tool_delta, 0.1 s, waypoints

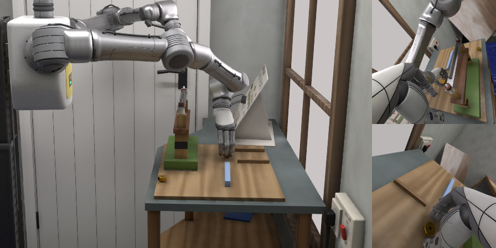R 154 566 1875, 0 100 0, 5 0 -100, 43, tips 14 21 134, 24 80 136, 6 81 135, -11 81 132. L -22 304 2072, 0 100 0, -63 0 78, 20, tips 14 -26 134, 16 -76 135, 7 -47 80, -11 -43 71. Camera 609, 0 25 97, 100 -1 0

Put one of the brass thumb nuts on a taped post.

R500500512500499500499t500500500i500500500m500500500r500500500 L500500500500499500501t500499500i500500500m500501499r500500499
